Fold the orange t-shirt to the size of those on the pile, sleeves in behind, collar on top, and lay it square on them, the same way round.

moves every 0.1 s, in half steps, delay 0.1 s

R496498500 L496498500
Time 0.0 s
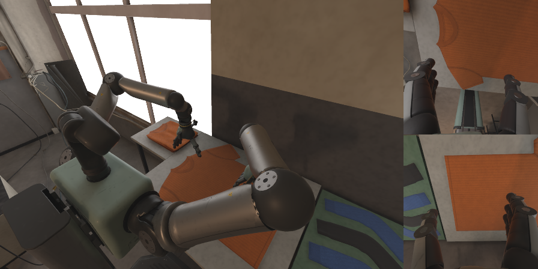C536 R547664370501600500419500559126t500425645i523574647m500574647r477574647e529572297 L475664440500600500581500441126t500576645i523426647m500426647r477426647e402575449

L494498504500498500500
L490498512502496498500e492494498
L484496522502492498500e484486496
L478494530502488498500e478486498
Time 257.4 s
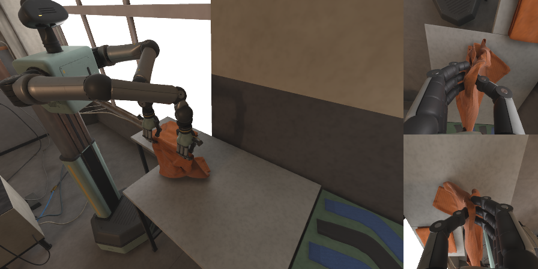C536 R478660423501600500440501420003t500492643i523509645m500513647r477510645e405563409 L429660461501600500560499580006t500509643i523489645m500485647r477489645e426557528

R496468506502502496500 L500468508502502496500e494468498
R498462506502502496500 L502464510502502496500e490454498
R496458506502504496500 L502458510502504494500e490456500
R494454508502504494500 L500454512502504494500e492464506
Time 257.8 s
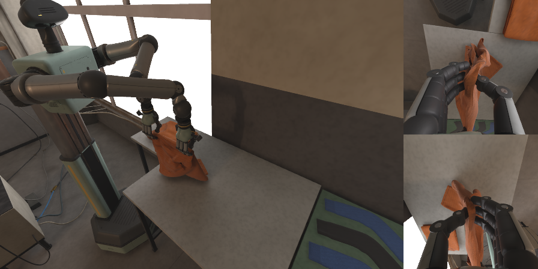C536 R478653425504600502439504421003t500492643i523509645m500513647r477510645e404558406 L430653462505600502562496579006t500509643i523489645m500485647r477489645e424548528

R494450508502504494500 L502450514502504494500e492466508
R494450508502504494500 L502450516504504494500e486454504
R494450508504504494500 L500450514504504494500e480444502
R492448506504504492500 L498450514502504492500e480450504
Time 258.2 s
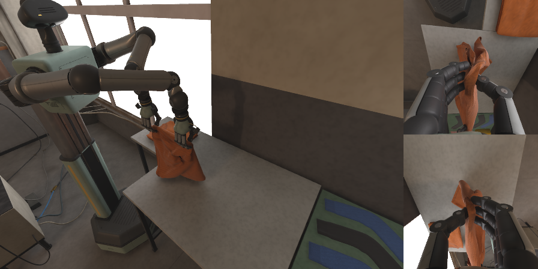C536 R478642426509600503436509423003t500492643i523509645m500513647r477510645e401551400 L431643465509600504564491577006t500509643i523489645m500485647r477489645e421538530

R490450506502504492500 L498450514504504492500
R490448506502504494500 L498448514504504494500
R490450506502504494500 L498450514502504494500e480458506
R490452506502504494500 L498452514502504492500e472448504
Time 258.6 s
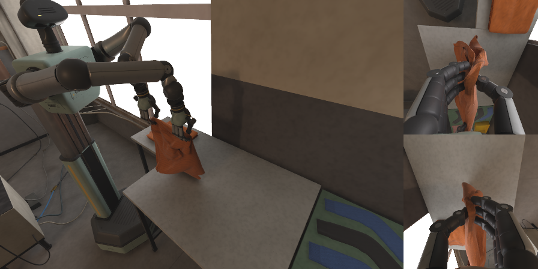C536 R477632427515599505435514426003t500492643i523509645m500513647r477510645e397545395 L431632468514599505566487574006t500509643i523489645m500486647r477489645e417529532

R490452508504504494500 L498452514504504492500e474454504
R488454506504506494500 L496454514504506494500r500503499e480466508
R488452506502508494500 L496452512504508496500e482470510
R486452504502508496500e486474494 L494454512504508496500e480472512
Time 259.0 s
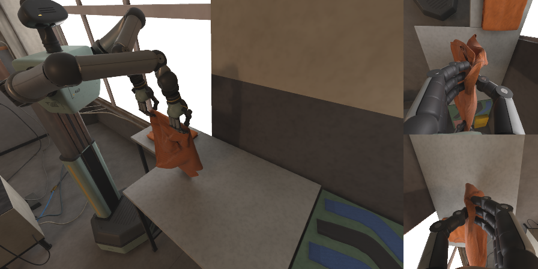C536 R476622428520598507432519429003t500492643i523509645m500513647r477510645e394540391 L431622470520598507568481571006t500509643i523489645m500486647r477489645e412520533

R482452504504510496500e482468494 L494454514504510496500i500503499e472464510
R476452504504512498500e480470490 L492452516504510496500e464454510
R472452502504510498500e482476486 L488450514504510496500e468458512
R470452500502510496500e478472486 L488452514504512496500t500493497e474470514
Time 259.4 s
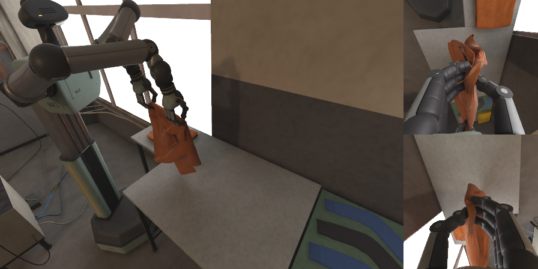C536 R472611429523597508428522435003t500492643i523509645m500513647r477510645e389534387 L430612473523597508572478566006t500509643i523489645m500486647r477490645e405511536

R468454498502512496500e472466486 L488454516504512496500e476474518
R466456500504510498500e472472486 L488456518504510498500
R464456500504510498500e474478482 L486456518504510498500
R462458500504510498500e472476484 L486458516504510496500
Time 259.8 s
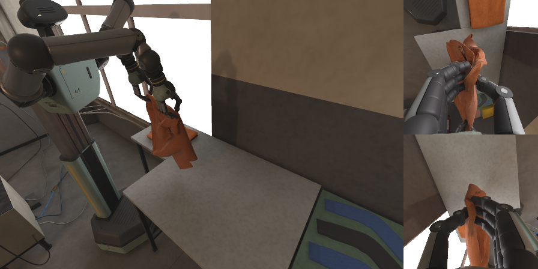C536 R466602428526596508423526441003t500492643i523509645m500513647r477510645e382527383 L428602476526596508577474558006t500509643i523490645m500486647r477490645e399505540

R460460498502512498500e468470488 L486460516504510496500
R460464500502512496500e468476486 L484464518504512496500e468474518
R458464502504512496500e470484482 L482464520504512496500e458468518
R456468504504514498500e468482484 L482468520504514498500e462474518
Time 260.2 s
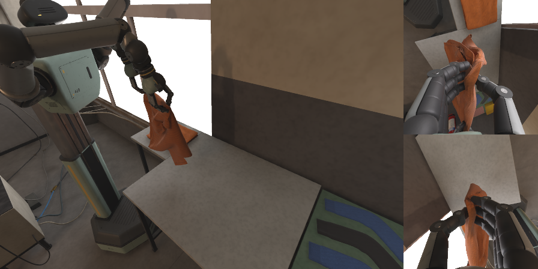C536 R458594428529595508419529449003t500492643i523509645m500513647r477510645e374522378 L425594479529595508581471551006t500509643i523490645m500486647r477490645e392499544

R452470504506516500500e466476490 L482470520506516500500
R450472504506516500500e466480486 L482472522506516500500
R450474506506516500500e470488484 L482474522506516498500
R450478508504516500500e468486488 L482478520506516498500
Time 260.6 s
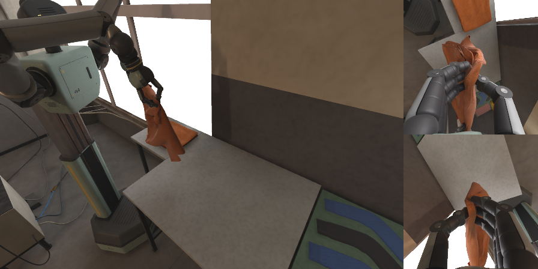C536 R448587428531595509414532460003t500492643i523509645m500513647r477510645e366517374 L422587484531595509586468540006t500509643i523490645m500486647r477490645e386495549

R450482506504516500500e466480492 L482482520504514500500
R452484506504514500500e470486492 L484484518504512500500
R458486508504510500500e478494490 L484486516504512500500
R464490506504508500500 L486488514504510500500
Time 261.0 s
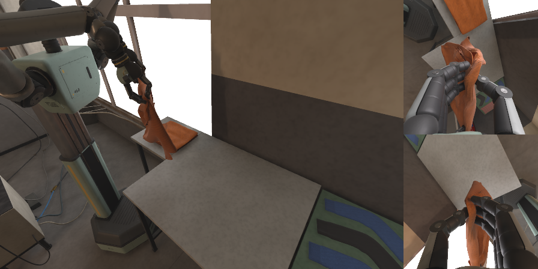C536 R437584429533594508410534471003t500492643i523509645m500513647r477510645e358515372 L418584487532594508590467529005t500509643i523490645m500486647r477490645e382494553

R470490504502508500500 L490490512504508498500
R476492504502508500500 L492494510502506498500
R480494504 L492494508502504500500
R488496504500502502500
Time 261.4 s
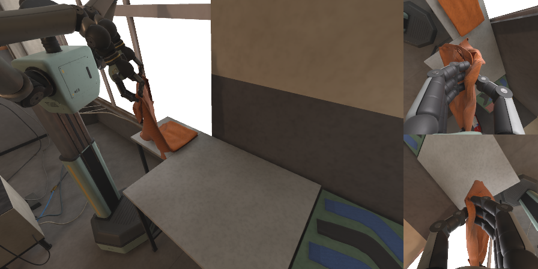C536 R432582430534594509409535477003t500492643i523509645m500513647r477510645e356515370 L417582489533594508591466523005t500509643i523490645m500486647r477490645e381493555

hold
R498498502500500500500
hold
hold
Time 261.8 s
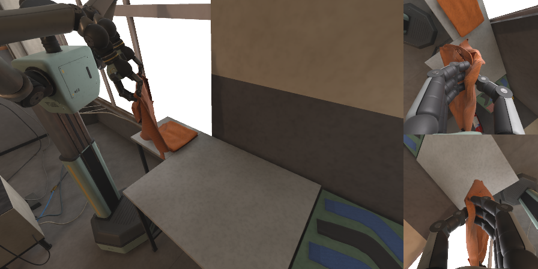C536 R431582430533594508409534477003t500492643i523509645m500513647r477510645e356514370 L417582489533594509591466523005t500509643i523490645m500486647r477490645e380493555

hold
hold
hold
hold
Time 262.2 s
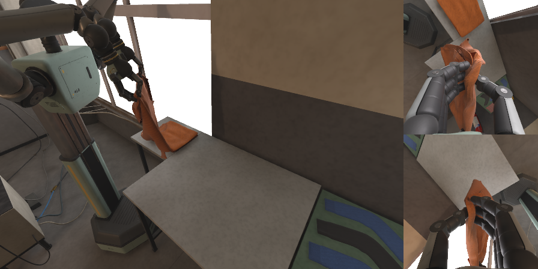C536 R431582430533594508409534477003t500492643i523509645m500513647r477510645e356514370 L416582489533594509591466523005t500509643i523490645m500486647r477490645e380493555

hold
hold
hold
hold
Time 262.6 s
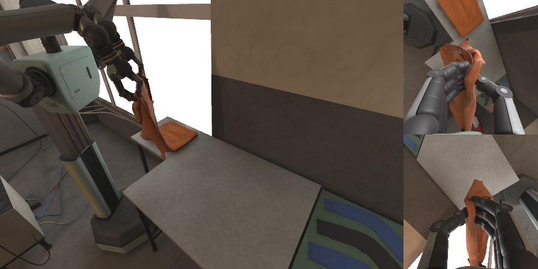C536 R431582430533594508409534477003t500492643i523509645m500513647r477510645e356514370 L416582489533594509591466523005t500509643i523490645m500486647r477490645e380493555

hold
hold
hold
hold
hold
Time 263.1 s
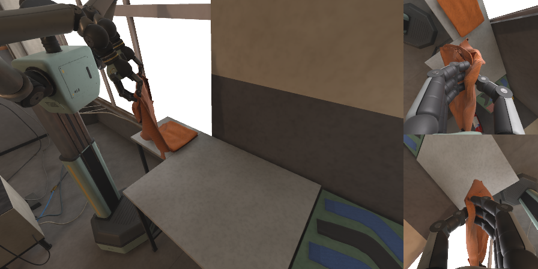C536 R431582430533594508409534477003t500492643i523509645m500513647r477510645e356514370 L416582489533594509591466523005t500509643i523490645m500486647r477490645e380493555

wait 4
B500500505
B500500515
B500500527
L498498506498502500500 B500500539
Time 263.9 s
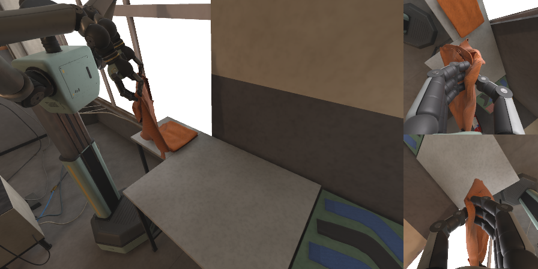C536 R433582433533594510410534475003t500492643i523509645m500513647r477510645e361514372 L416582492533594510590466525005t500509643i523490645m500486647r477490645e378493558

B500500551
B500500560
L496500504 B500500567
B500500573
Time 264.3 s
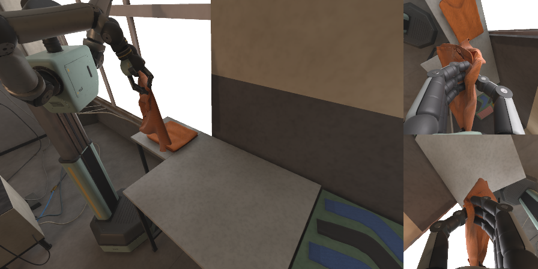C536 R440582453531594515415534461003t500492643i523509645m500513647r477510645e380514382 L414582509531594514586466539005t500509643i523490645m500486647r477490645e364493569

B500500574
B500500577
B500500577
R496498502 B500500574
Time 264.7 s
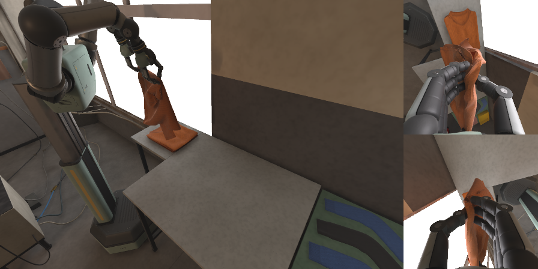C536 R445582483527594521426534442003t500492643i523509645m500513647r477510645e403514400 L407582531527594521574466557005t500509643i523490645m500486647r477490645e345493578

B500500567
B500500561
B500500551
B500500541
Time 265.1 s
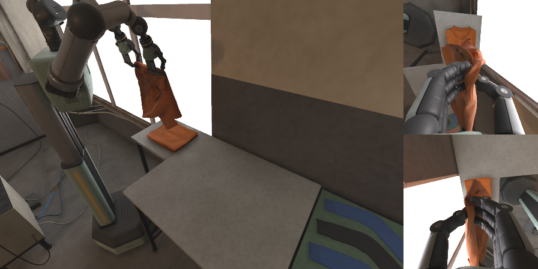C536 R443582509522594526439534429003t500492643i523509645m500513647r477510645e417514418 L397582549522594525562466571005t500508643i523490645m500486647r477490645e328493582

B500500529
B500500517
hold
L498498498
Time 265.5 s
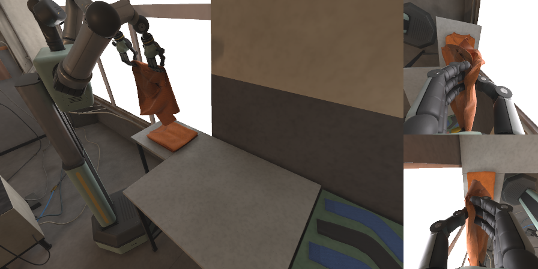C536 R441582519520594527444534424003t500492643i523509645m500513647r477510645e421514424 L392582555521594527556466575005t500508643i523490645m500486647r477490645e322493583

hold
hold
hold
hold
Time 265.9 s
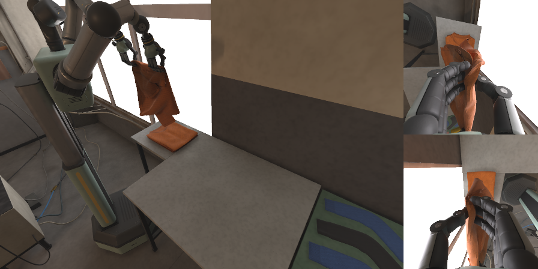C536 R441582518520594528444534424003t500492643i523509645m500513647r477510645e421514424 L392582554520594527556466575005t500508643i523490645m500486647r477490645e322493583

hold
hold
hold
hold
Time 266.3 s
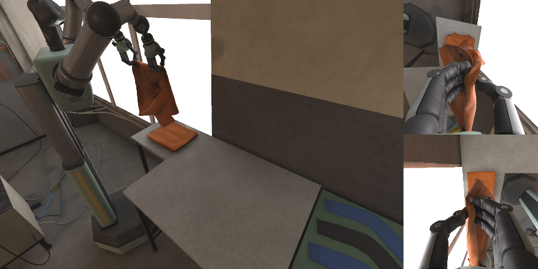C536 R441582518520594528444534424003t500492643i523509645m500513647r477510645e421514424 L392582555520594527556466575005t500508643i523490645m500486647r477490645e322493583

hold
hold
hold
hold
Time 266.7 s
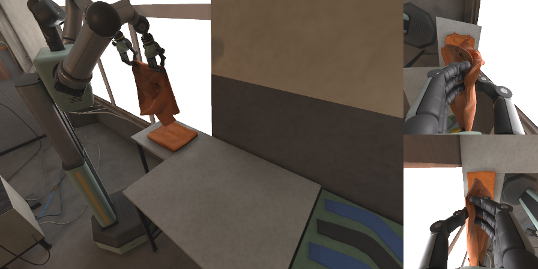C536 R441582518520594528444534424003t500492643i523509645m500513647r477510645e421514424 L392582555520594527556466575005t500508643i523490645m500486647r477490645e322493583

hold
hold
hold
hold
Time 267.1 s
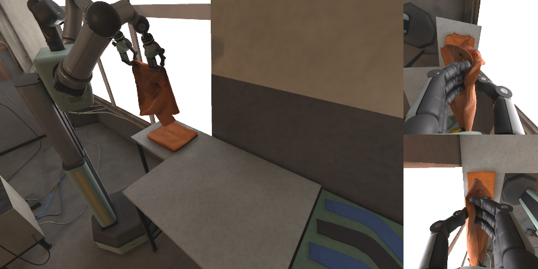C536 R441582518520594528444534424003t500492643i523509645m500513647r477510645e421514424 L392582555520594527556466575005t500508643i523490645m500486647r477490645e322493583

hold
hold
hold
R498504500 L498504500
R498510498 L498512498
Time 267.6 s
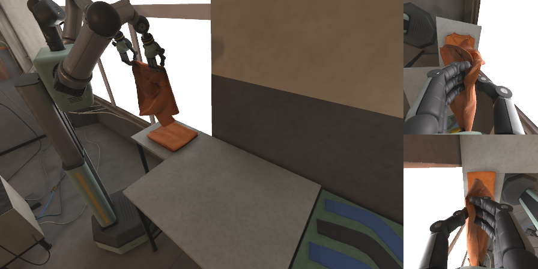C536 R441582518520594528444534424003t500492643i523509645m500513647r477510645e422515424 L392582555520594527556466575005t500508643i523490645m500486647r477490645e322493583

R498518498 L498518498
R500522498 L500522498
R502526498 L502526500
R502530500 L504530500
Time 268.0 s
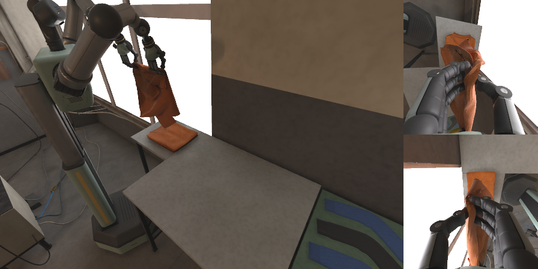C536 R442586518520594528444534424003t500492643i523509645m500513647r477510645e423517424 L393587554520594527556466575005t500508643i523490645m500486647r477490645e326495583

R502534500 L504534502
R502536502 L504538504
R504540504 L506540506
R506542506 L508542510e528514502
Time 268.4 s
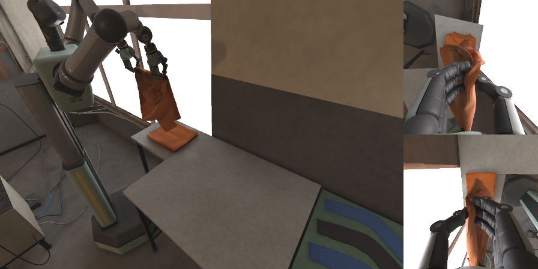C536 R443595518520594528444534424003t500492643i523509645m500513647r477510645e426521424 L394595555520594527556466575005t500508643i523490645m500486647r477490645e332498585

R510542512 L512542516500500498500
R516542520502500498500e514512524 L516540520
R520540528 L518540526502500498500
R522538532502500498500 L520540532
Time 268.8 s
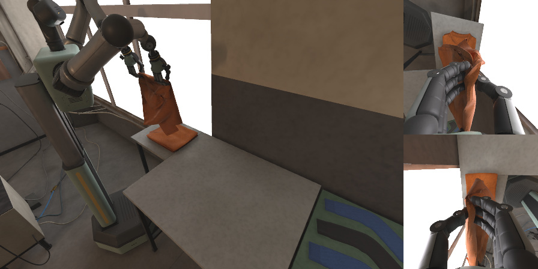C536 R447605521521594528444535425003t500492643i523509645m500513647r477510645e430524429 L398604559521594528556465575005t500508643i523490645m500486647r477490645e338502586

R520536532502500498500 L520538530502500498500
R518536530502500498500 L520536530
R518534530 L518536528502500498500
R520534528504500498500 L518534528
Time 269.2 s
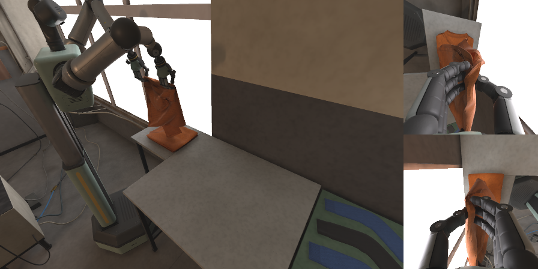C536 R452613528521593529444536425003t500492643i523509645m500513647r477510645e433528436 L403613566521593529556464575005t500508643i523490645m500486647r477490645e343507589

R520534530 L518534530502500496500e522522508
R520534530502500498500 L520534530e522522508
R518534532502500496500 L522534530502500498500e522524510
R520534532 L520534532502500498500
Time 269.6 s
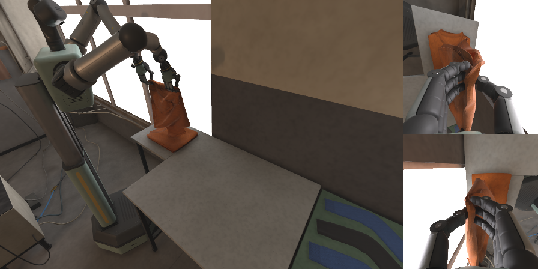C536 R457621535522593530445537425003t500492643i523509645m500513647r477510645e436532443 L408621572523593530555462574005t500508643i523490645m500486647r477490645e348511591

R520532532504500498500 L520532532
R522532530 L520534530502500498500
R520534530 L522534530
R520534530502500498500 L522534530502500496500e520538520
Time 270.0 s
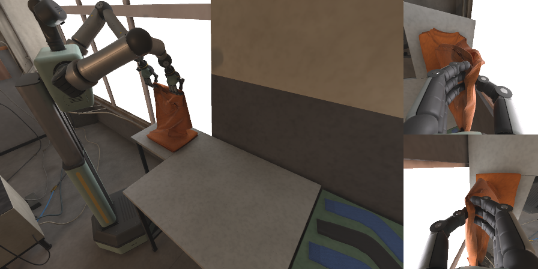C536 R462629542523592532445539426003t500492643i523509645m500513647r477510645e438537450 L413629579523592532555461574005t500508643i523490645m500486647r477490645e352517594

R520534530504500498500 L522534530e520550530
R520534530504500498500 L520534530502500498500e518556534
R520534532 L520534530502500498500e518558532
R520534530502500496500 L520534530504500496500e514558530
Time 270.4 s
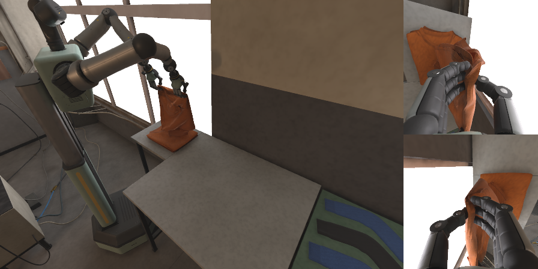C536 R467637549524591533446541427003t500492643i523509645m500513647r477510645e440543457 L418637586524591533554459573005t500508643i523490645m500486647r477490645e355528601

R520534530504500496500 L522534530e512560530
R520534528 L520534530502500498500e510558526
R522532530502500498500 L520534528502500498500e510556522
R520534530502500498500 L520536530502500498500e510548514
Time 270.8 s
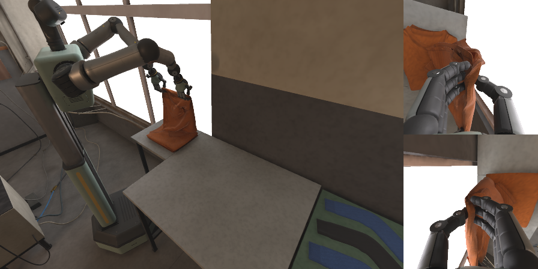C536 R472645556526590534446543427003t500492643i523509645m500513647r477510645e440549464 L423645593526590535554457572005t500508643i523490645m500486647r477490645e357540606

R520534530504500498500 L522534530502500496500
R520532528504500498500 L520532528
R520530526 L518530524502500498500
R516528522502500498500 L518526522504500498500e510536504
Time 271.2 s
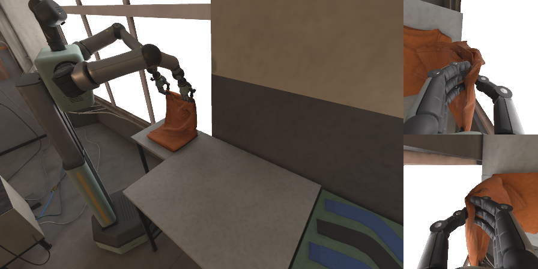C536 R477653563526590536447545428003t500492643i523509645m500513647r477510645e440556471 L428653600527589536553455572005t500508643i523490645m500486647r477490645e359547608

R514524520 L516522520e506542510
R512520518502500498500 L512520518e504536508
R508516516502500498500 L510518514e504522502
R506512510502500498500 L506514510502500498500
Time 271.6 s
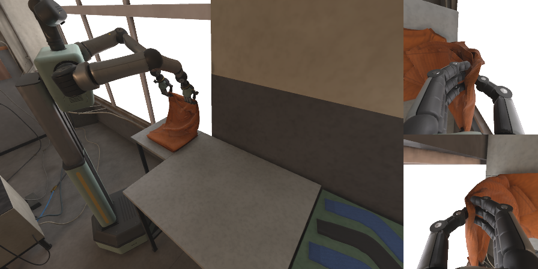C536 R480659568527589537447546428003t500492643i523508645m500513647r477510645e439560476 L432659605527589537553454571005t500508643i523490645m500486647r477490645e360553609

R506510506502500498500 L504508508
R504508504 L504506504
L502502502500500498500
R498498500
